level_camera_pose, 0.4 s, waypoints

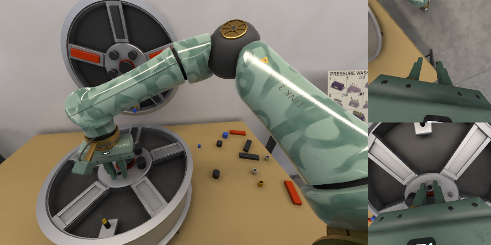R -185 344 250, 0 100 0, -97 0 -24, 18. L -504 260 -77, 0 100 0, -67 0 -74, 35. Base. Head -32 34. Camera 529, 0 56 83, 100 0 0
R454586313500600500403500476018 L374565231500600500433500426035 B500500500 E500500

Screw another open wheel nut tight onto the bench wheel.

R453586313500600500405500532028
